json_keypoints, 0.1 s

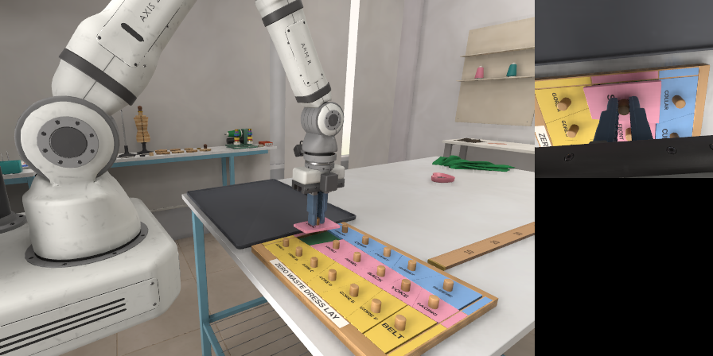R 494 -55 60, 0 1 -100, 100 -10 0, 12. Base. Camera 54 -505 318, 54 80 -25, 83 -56 0
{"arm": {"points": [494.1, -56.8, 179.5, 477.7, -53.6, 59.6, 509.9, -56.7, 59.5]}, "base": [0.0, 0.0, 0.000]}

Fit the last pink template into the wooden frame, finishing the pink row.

{"arm": {"points": [496.3, -64.0, 164.5, 486.1, -62.0, 44.5, 506.4, -63.9, 44.5]}, "base": [-0.2, 0.0, 0.000]}
